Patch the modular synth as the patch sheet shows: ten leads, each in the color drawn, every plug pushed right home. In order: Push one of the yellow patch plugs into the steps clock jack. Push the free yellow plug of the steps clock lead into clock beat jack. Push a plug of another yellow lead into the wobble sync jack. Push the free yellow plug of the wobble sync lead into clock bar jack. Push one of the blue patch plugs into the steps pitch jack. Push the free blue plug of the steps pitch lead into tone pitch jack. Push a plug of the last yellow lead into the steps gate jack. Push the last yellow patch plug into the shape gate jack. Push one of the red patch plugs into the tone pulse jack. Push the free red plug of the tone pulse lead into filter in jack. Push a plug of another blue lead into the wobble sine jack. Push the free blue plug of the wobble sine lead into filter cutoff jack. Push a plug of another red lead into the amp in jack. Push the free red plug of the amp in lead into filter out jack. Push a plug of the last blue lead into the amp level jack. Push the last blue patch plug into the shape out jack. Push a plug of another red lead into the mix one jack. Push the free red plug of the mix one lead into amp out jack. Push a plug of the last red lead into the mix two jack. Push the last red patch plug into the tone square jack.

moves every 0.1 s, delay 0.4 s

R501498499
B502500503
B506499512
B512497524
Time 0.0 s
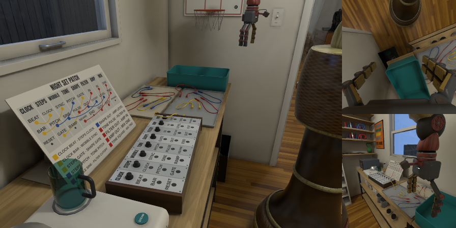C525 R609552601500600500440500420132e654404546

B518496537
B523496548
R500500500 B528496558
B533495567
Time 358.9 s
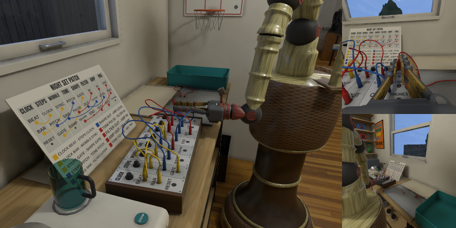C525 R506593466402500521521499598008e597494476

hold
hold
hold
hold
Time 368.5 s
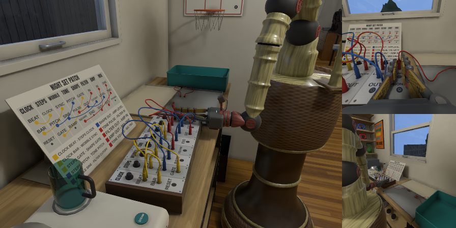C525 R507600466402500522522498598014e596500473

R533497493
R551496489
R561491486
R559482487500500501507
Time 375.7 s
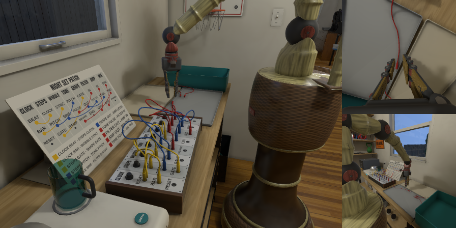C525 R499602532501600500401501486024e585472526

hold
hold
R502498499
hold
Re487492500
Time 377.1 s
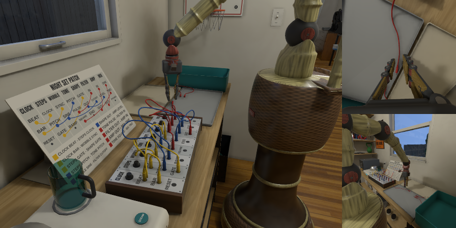C525 R500605527501600500401501485024e584472525

R502509499
R501502501
R503501501499499500485
hold
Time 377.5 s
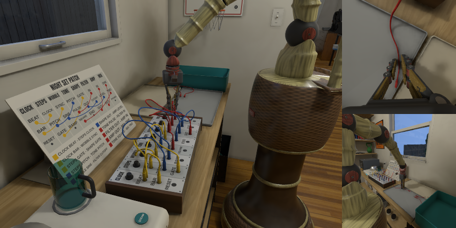C525 R501615518501600501401501485015e581477520

R502501501500500500500
hold
hold
hold
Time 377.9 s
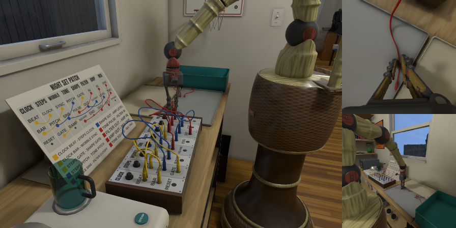C525 R501616518500600500401500484014e580478521

hold
hold
hold
hold
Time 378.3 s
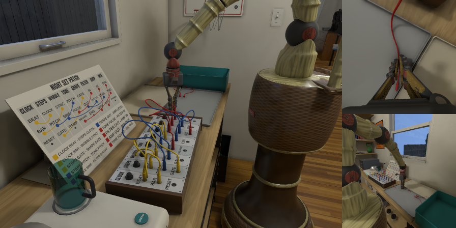C525 R501616518500600500401500484003e580478520

hold
hold
R505496498
R511494494
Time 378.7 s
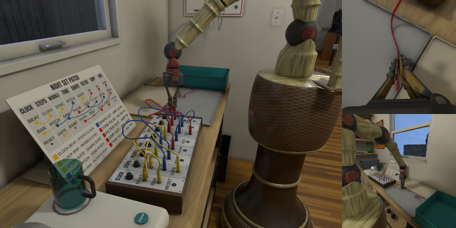C525 R501616518500600500401500484002e580478520

R519493489
R524496485
R520500488
R513503493500500499521
hold
R501500500
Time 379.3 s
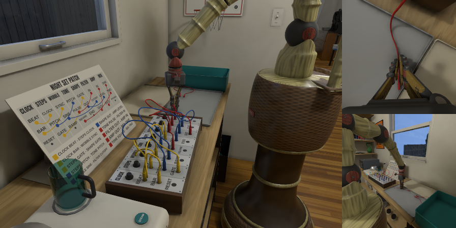C525 R505615516500600500401500484002e583476519

hold
hold
hold
hold
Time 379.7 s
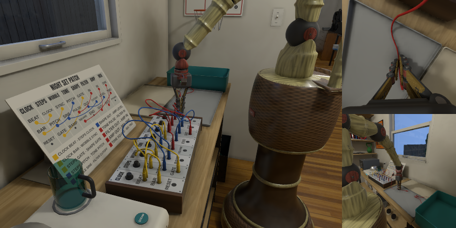C525 R510616512500600501401500484002e586475518

hold
hold
hold
R501493501
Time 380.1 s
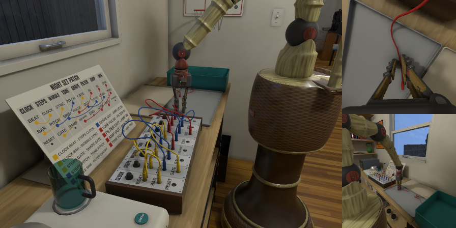C525 R510616512500600500401500484023e586474518

R500485504
R496476517500498501500
R493474533500496500500e502493513
R490477545500494500500e497497518
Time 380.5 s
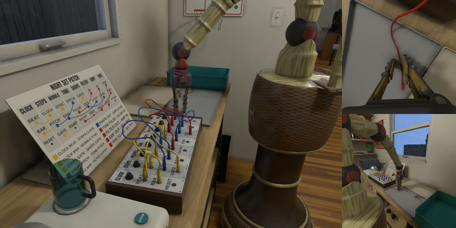C525 R510616512501600500401501484023e586474518

R488484550500493499500e492502520
R487488549500493500500e490504519
R488490545500494500500e490505518
R493492533501496500500
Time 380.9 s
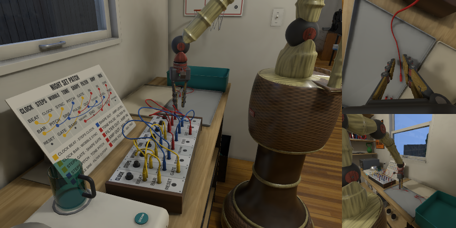C525 R508607521500600500402500481024e588470523

R496494519
R500497507
hold
hold
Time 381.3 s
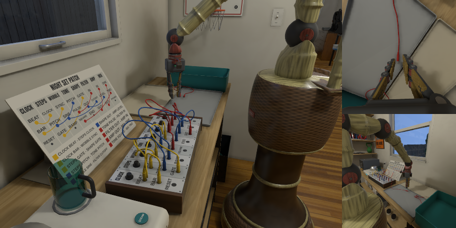C525 R503603538500600499404500472024e586471529

hold
hold
R503502495500501500497
R505508489500504500500
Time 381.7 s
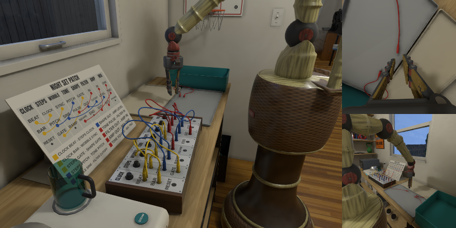C525 R501602543500600500404500471024e585471531

R508517481500508501500
R510524477500510501500
R509526480500508500500
R505522489
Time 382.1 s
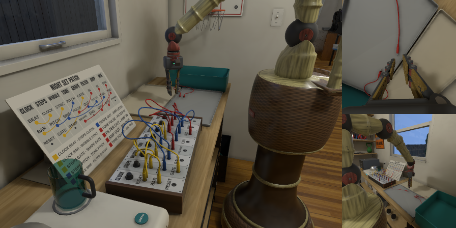C525 R501602542500600500404500471024e585471530

R502515496
R502508500
hold
hold
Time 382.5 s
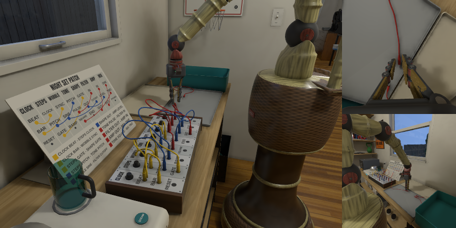C525 R505612534500600501401500483021e584474527

R501500501500500500490
R501500501500500500490
R501500501500500501490
hold
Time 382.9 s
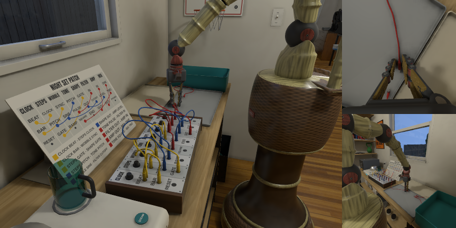C525 R505616533500600500401500483020e583476527

R501500501500500500481
hold
hold
hold
hold
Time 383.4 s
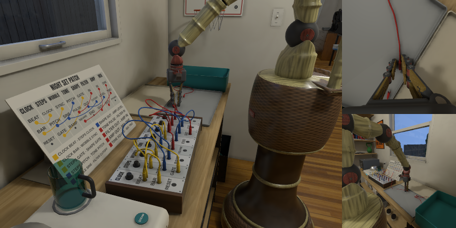C525 R505616533500600500401500483010e583476527

hold
hold
R501499500
hold
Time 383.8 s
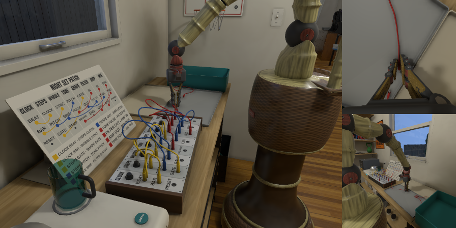C525 R505616533500600500401500483009e583476527

hold
R501491499
R502481497
R502461495500498500500
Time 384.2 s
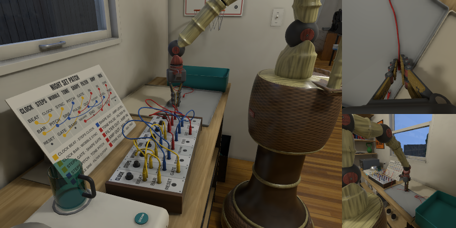C525 R505616533500600500401500483008e583476527

R503445492502493497500
R503436489505481492500
R504438486509469486500
R503447482512461482500
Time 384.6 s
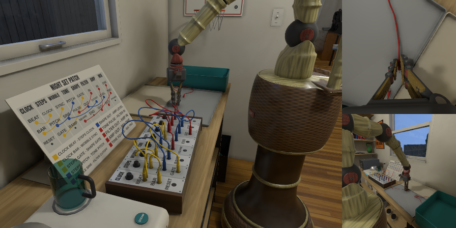C525 R505613533500600500401500483008e584474527

R503456478513458480500
R504464472514457479500
R505467467514456479500
R506470463515457479500
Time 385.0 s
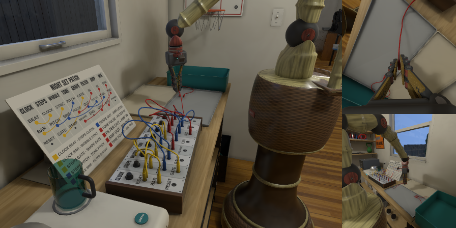C525 R507587528510599511412514454008e588462520

R506472462515457479500
R505474462516458479500
R504474462516458479500
R503475462517459479500
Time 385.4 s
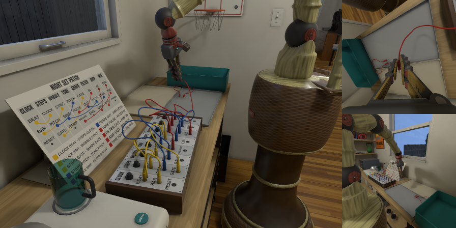C525 R508573516521589540461545420008e584461507

R503474462518460480500
R503474461520460481500
R504474461521461482500
R503474461522461483500
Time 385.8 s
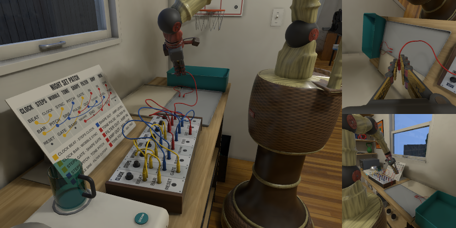C525 R510564502514574566516564425008e584462495

R502474461522462484500
R502474461523462485500
R502474461524463487500
R503475460524464489500
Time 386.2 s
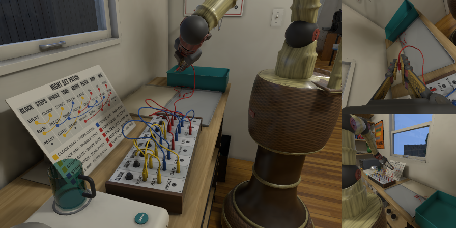C525 R511554486487552584566568468008e590461482

R504479460525464490500
R508491461526464492500
R513508465526464494500
R516529476525465496500
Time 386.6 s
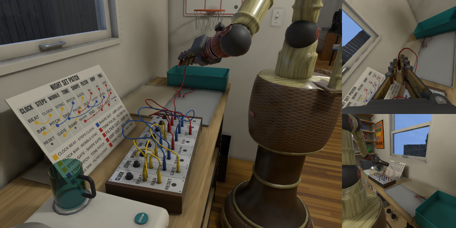C525 R512543467445528579579549537008e604457475

R518545487523467497500
R521557494517475499500
R523562496510485499500
R523565496504494499500
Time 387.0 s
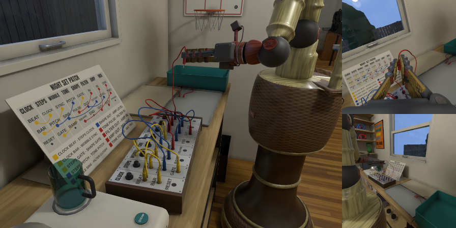C525 R516542451414510549550519584008e613456475

R520564496501498500500
R511560499
R501552503
R491535506
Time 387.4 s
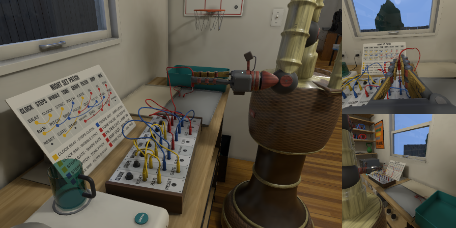C525 R523562448403504523523500597008e612465470

R487519507
R488506505
R493501503
hold
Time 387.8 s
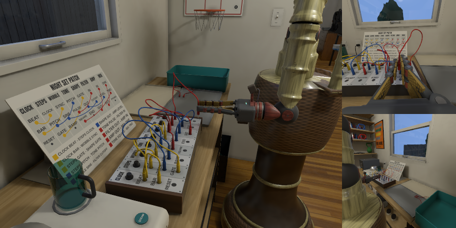C525 R528587446403502522522499598008e608485458

hold
hold
hold
hold
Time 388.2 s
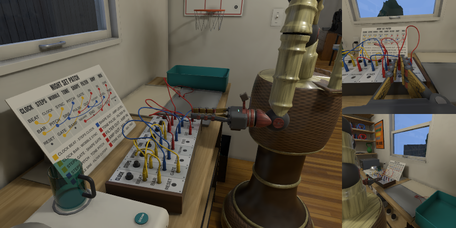C525 R523593448402503522522499598008e604489457

hold
hold
R500498502
hold
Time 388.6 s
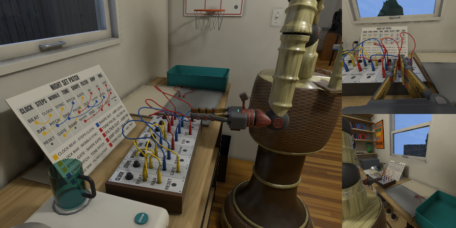C525 R523593448402503522522499598008e604489457

hold
hold
hold
R504499501500500501500
R506501501501500502500
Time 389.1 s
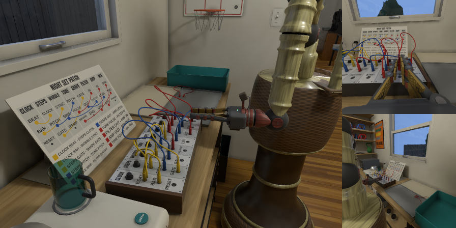C525 R522593448402503522522499598008e604489457

R507501500501500502500
R506501500501500502500
R504501500
R502503501
R500503501
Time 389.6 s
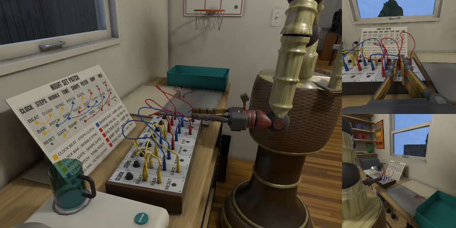C525 R524593448402502522522498598008e604490457

R500504501
R501505501
R501504501
R501505501
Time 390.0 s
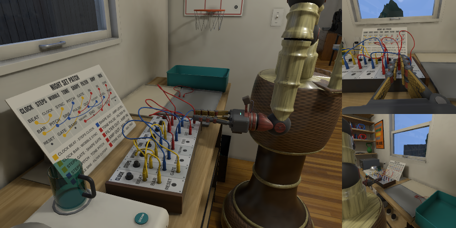C525 R525595448402500522522498598008e605493455

hold
hold
hold
hold
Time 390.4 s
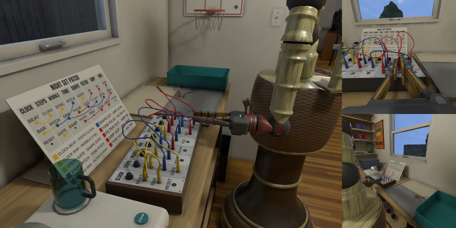C525 R525596448402499522522498598008e604495454

hold
R501501502
R501498502
R501495502
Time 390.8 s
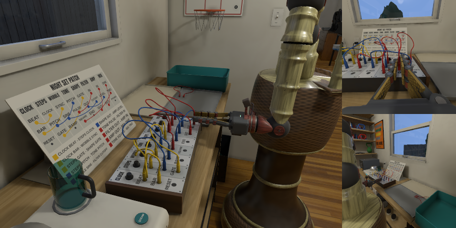C525 R525596448402499522522498598008e604495454

R502492502
hold
R502495501
hold
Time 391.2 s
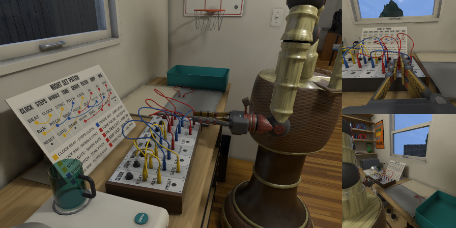C525 R525596448402500522522498598008e604494455

hold
hold
hold
hold
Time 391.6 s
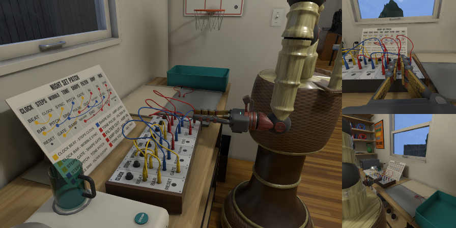C525 R525594448402500522522498598008e605492455

hold
hold
R500499502500500501500
R498499502
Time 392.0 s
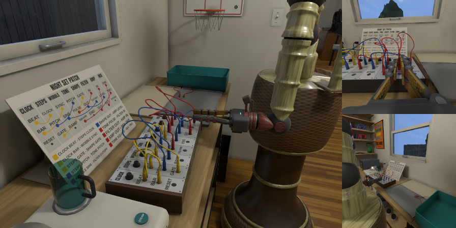C525 R525594448402500522522498598008e605492455

R497499503499500501500
R497499502
R498501502
R500502502
R501503501
